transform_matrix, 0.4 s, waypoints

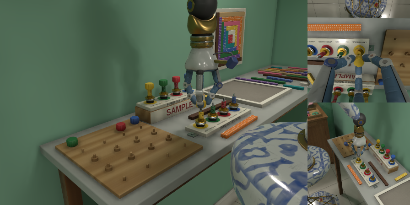R 422 -5 86, -1 -1 -100, 32 95 -1, 21, tips 0 -18 146, 17 9 146, -16 9 145. Base. Camera -80 468 314, 80 -51 -32, -54 -84 -4
matrix: -0.946 0.324 -0.006 0.422 0.324 0.946 -0.010 -0.005 0.003 -0.011 -1.000 0.086; gripper: 0.021; thumb: 0.000 -0.018 0.146; index: 0.017 0.009 0.146; middle: -0.016 0.009 0.145
base: 0.000 0.000 0.000

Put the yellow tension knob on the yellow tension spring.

matrix: -0.946 0.325 -0.006 0.422 0.325 0.946 -0.010 -0.005 0.002 -0.011 -1.000 0.081; gripper: 0.007; thumb: 0.000 -0.009 0.141; index: 0.004 0.002 0.139; middle: -0.005 0.003 0.140
